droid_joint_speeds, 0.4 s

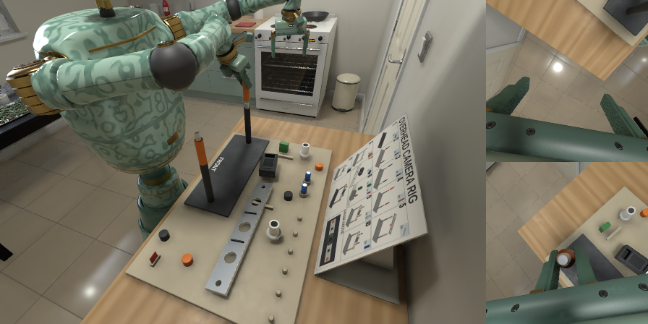R joints 102 -12 -90 94 -128 81 28, 340 226 279, 24 42 -87, 87 -50 0, 23. L joints 113 71 -94 95 143 -133 3, 435 452 323, -1 7 -100, -94 -35 -1, 110. Torso joints 396. Base. Camera 677 -558 632, -33 69 -64, 92 38 -5

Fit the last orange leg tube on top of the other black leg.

[-0.03, 0.00, -0.03, -0.01, -0.01, -0.02, 0.00, 0.89, 0.00, 0.00, 0.00, 0.00, 0.00, 0.00, 0.00, 0.00, 0.000, 0.000, 0.000, 0.000]
